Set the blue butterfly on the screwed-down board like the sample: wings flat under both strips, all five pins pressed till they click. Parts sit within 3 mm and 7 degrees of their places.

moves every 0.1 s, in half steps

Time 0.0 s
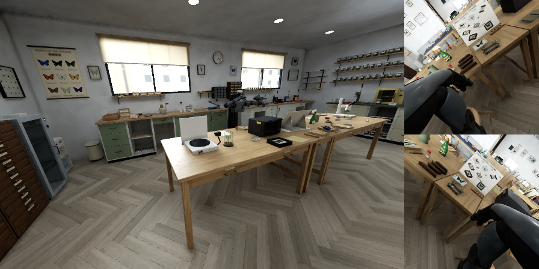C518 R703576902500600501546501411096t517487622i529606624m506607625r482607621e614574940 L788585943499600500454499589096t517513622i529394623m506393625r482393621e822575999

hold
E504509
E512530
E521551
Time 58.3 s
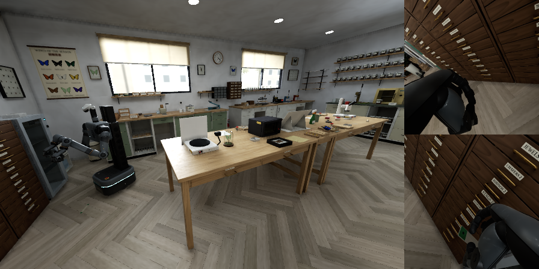C518 R062662598500600496433497426007t518529607i525561609m506544570r487541562e080670688 L125662559497600498535503593000t517461608i524450609m506456570r487460563e196670617

R500524500e499526498 L500524500e499526498
R500532500e499532498 L500532500e500532500
R500540500e500540500 L500538500e500540500
R500546500e501544502 L500546500e501544502
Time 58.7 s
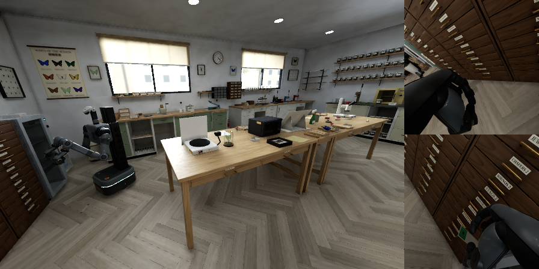C518 R062670598500600496433497426007t518529607i525561609m506544570r487541562e080677688 L125670559497600498535503593000t517461608i524450609m506456570r487460563e196677617

R500554500e503546505 L500554500e503546505
R500554500e502546508 L500554500e506546506
R500546500e501544502 L500546500e502544503
R500542500e500542500 L500542500e500542500
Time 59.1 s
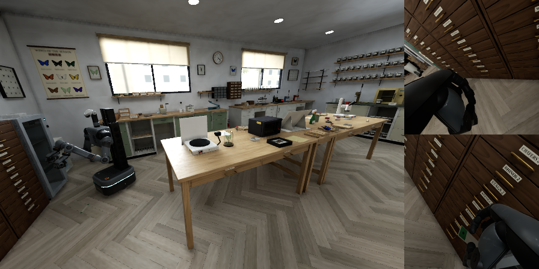C518 R062681597500600496433497426007t518529607i525561609m506544570r487541562e081687689 L125681559497600498535503593000t517461608i524450609m506456570r487460563e196687618

R500542500e500542500 L500542500e500542500
R500542500e500542500 L500542500e500542500
R500540500e499542498 L500540500e500542500
R500542500e500542500 L500542500e500542500
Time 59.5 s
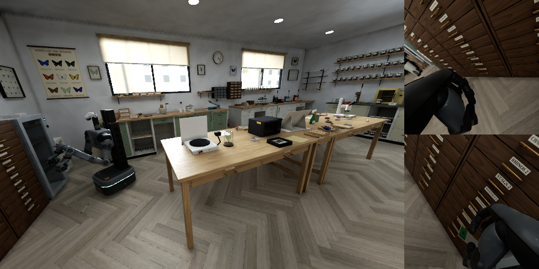C518 R062690597500600496433497426007t518529607i525561609m506544570r487541562e080696689 L125690559497600498535503593000t517461608i524450609m506456570r487460563e196696618

R500540500e500542500 L500542500e500542500
R500542500e500542500 L501544502e501542502
R500542500e500542500 L501540502e500542500
R500540500e499542498 L500538500e499542498
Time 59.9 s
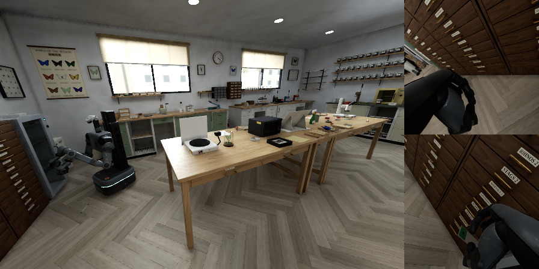C518 R062699597500600496433497426007t518529607i525561609m506544570r487541562e081705689 L125699559497600498535503593000t517461608i524450609m506456570r487460563e197705618

R500542500e500542500 L500540500e499542498
R500540500e500542500 L500542500e500542500
R500542500e500542500 L500544500e500542500
R500542500e500542500 L500544500e500542500
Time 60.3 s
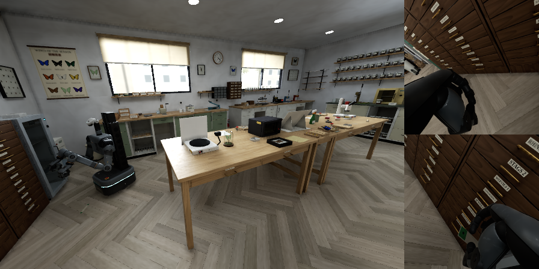C518 R062708597500600496433497426007t518529607i525561609m506544570r487541562e080714689 L125708559497600498535503593000t517461608i524450609m506456570r487460563e196714618

R500542500e500542500 L500540500e499542498
R500540500e500542500 L500538500e499542498
R500542500e500542500 L500542500e500542500
R500542500e500542500 L500544500e501542502
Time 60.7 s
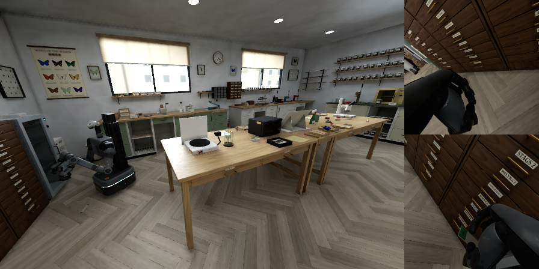C518 R062717597500600496433497426007t518529607i525561609m506544570r487541562e080723689 L125717559497600498535503593000t517461608i524450609m506456570r487460563e196723618

R500542500e500542500 L500542500e500542500
R500540500e500542500 L500540500e500542500
R500542500e500542500 L500540500e500542500
R500542500e500542500 L500542500e500542500
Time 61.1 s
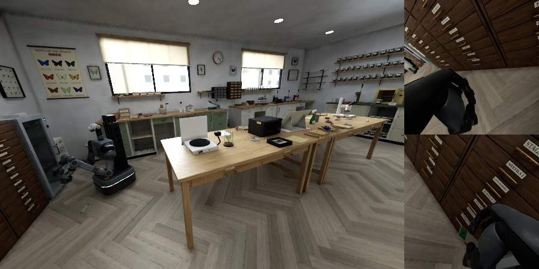C518 R062726597500600496433497426007t518529607i525561609m506544570r487541562e080732689 L125726559497600498535503593000t517461608i524450609m506456570r487460563e196732618

R500540500e499542498 L500540500e500542500
R500536500e500540496 L500536500e496540498
R500528500e498538492 L500528500e494538494
R500520500e499528494 L500520500e495528496
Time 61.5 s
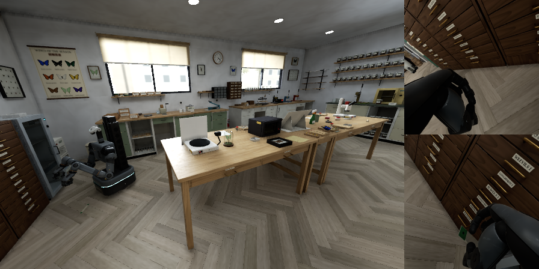C518 R062733597500600496433497426007t518529607i525561609m506544570r487541562e080741688 L125733559497600498535503593000t517461608i524450609m506456570r487460563e196741617

R500510500e499514498 L500510500e499514498
hold
hold
hold
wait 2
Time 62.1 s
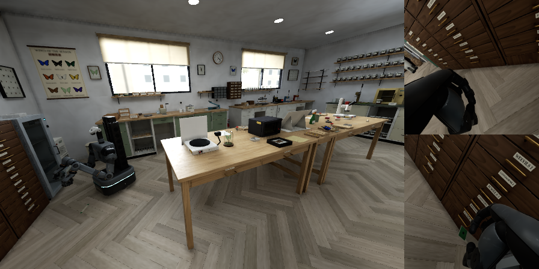C518 R062734597500600496433497426007t518529607i525561609m506544570r487541562e080742688 L125734559497600498535503593000t517461608i524450609m506456570r487460563e196742617

Le512496488
Le536486464
Le554472443
Le560464437
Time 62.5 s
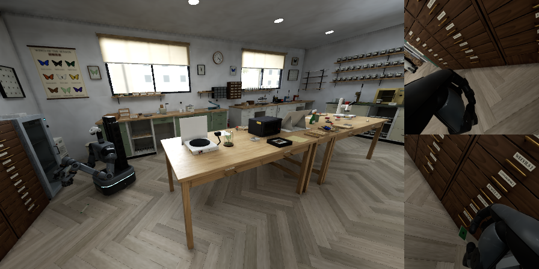C518 R062734597500600496433497426007t518529607i525561609m506544570r487541562e080742687 L125734559497600498535503593000t517461608i524450609m506456570r487460563e202739610

Le557456437
Le554452439
Le551444441
L500500500e547438443
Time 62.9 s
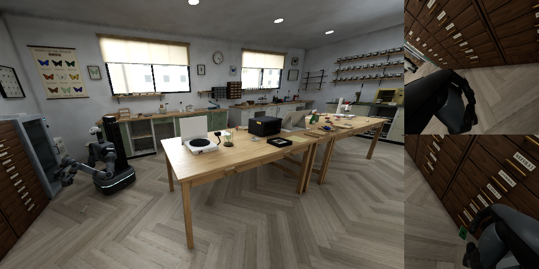C518 R062734597500600496433497426007t518529607i525561609m506544570r487541562e080742687 L125734559497600498535503594000t517461608i524450609m506456570r487460563e214729597

Le543434448
Le538430451
L500500500e533426454
Le528422457
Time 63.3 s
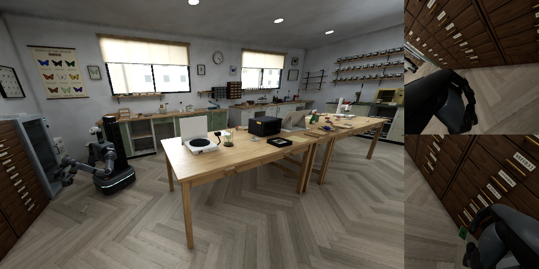C518 R062734597500600496433497426007t518529607i525561609m506544570r487541562e080742687 L125734559497600498535503594000t517461608i524450609m506456570r487460563e222714586

Le524420462
L499508503500504500500t501500500i500499500e519442477
L500522507500508500500t500507500i501491500m500500502r500500501e514478496
L496548516502516499500t500514501i502483500m500500504r500500503e515506509
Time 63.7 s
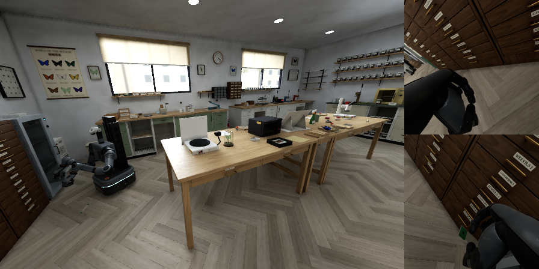C518 R062734597500600496433497426007t518529607i525561609m506544570r487541562e080742688 L124737560497600498539503592000t517465608i525444609m506456572r487460564e226702581

L494572525502524499500t500515500i502483500m500500504r500500503e518516517
L494590532500528500500t500510500e521520522
L495596534500530500500r500500501
L493598535500532500500
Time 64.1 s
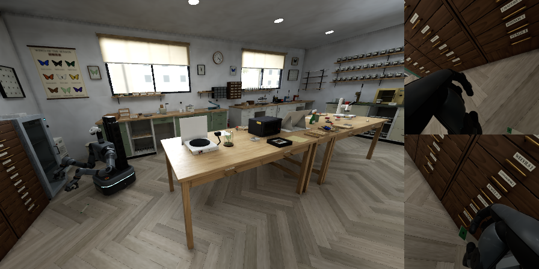C518 R062734597500600496433497426007t518529607i525561609m506544570r487541562e080742687 L123756567498600499557502582018t517477608i526430609m506456575r487460566e229706585

L493600535500534500500
L493600535499532498500
L493598535499532498500
L493598535502532499500e494522513
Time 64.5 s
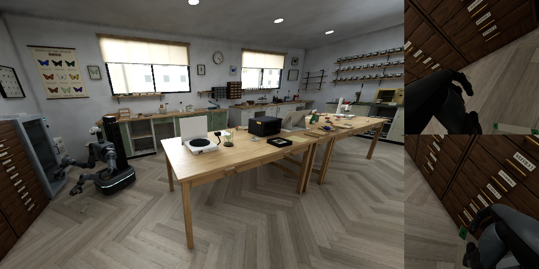C518 R062734597500600496433497426007t518529607i525561609m506544570r487541562e080742688 L122778575499600499576501565018t517478608i526430609m506456575r487460567e230712590

L493600535502532499500e490522511
L492598533500532500500e486526511
L493598535500532500500e482530513
L493598535500530500500e477530512
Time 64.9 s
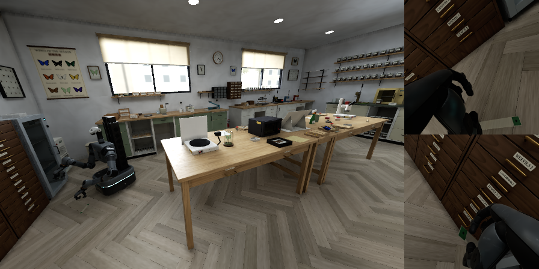C518 R062734597500600496433497426007t518529607i525561609m506544570r487541562e080742687 L120799583500600500589501546018t517478608i526430609m506456575r487460567e227718592

L494600532502530499500e471532513
L494598525502524499500e469536519
L496596516500516500500e464534517
L499580510500508500500e466524509
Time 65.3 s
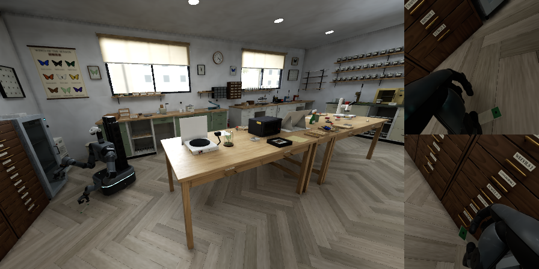C518 R062734597500600496433497426007t518529607i525561609m506544570r487541562e080742687 L119820588500600500595500531018t517478608i526430609m506456575r487460567e220725595

L499554503e475516506
L500528500e487510506
L499510498
hold
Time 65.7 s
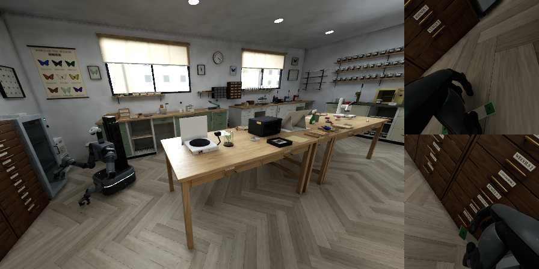C518 R062734597500600496433497426007t518529607i525561609m506544570r487541562e080742687 L119825588500600500595500531018t517478608i526430609m506456575r487460567e216727596

L500500500
hold
L504508500
L512518497e499502503
L513528499e497506507
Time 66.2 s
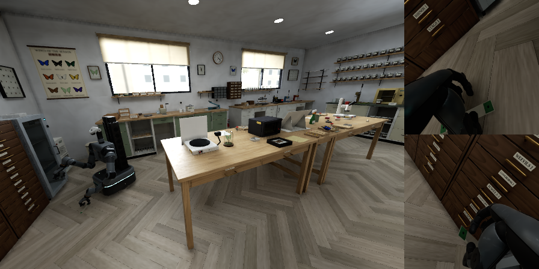C518 R062734597500600496433497426007t518529607i525561609m506544570r487541562e080742688 L120827588500600500595500531018t517478608i526430609m506456575r487460567e216728597

L509530499e494510509
L504526502e492512510
L501520502e492510510
L501514502e495506508
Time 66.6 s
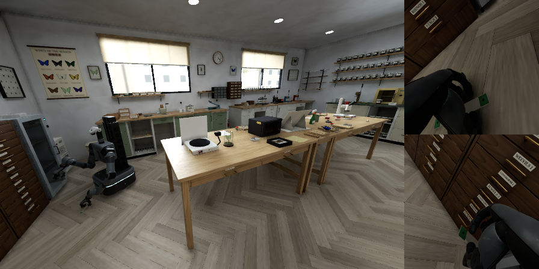C518 R062734597500600496433497426007t518529607i525561609m506544570r487541562e080742687 L122832587500600500595500531018t517478607i526430608m506456575r487460567e215729598

Le495506508
Li500499501
hold
Lt501499501
L501510502i500499502
R500500500 L501508502t501500501
Lt501496501i500504501
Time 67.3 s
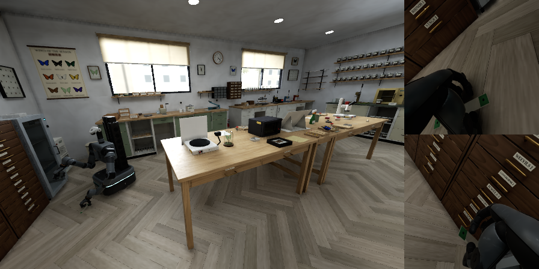C518 R062734597500600496433497426007t518529607i525561609m506544570r487541562e080742688 L122832587500600501595500531018t517478607i526431608m506456575r487460567e215729598

L501508502
Lt500495500i499504500
Li499505500
L503508501
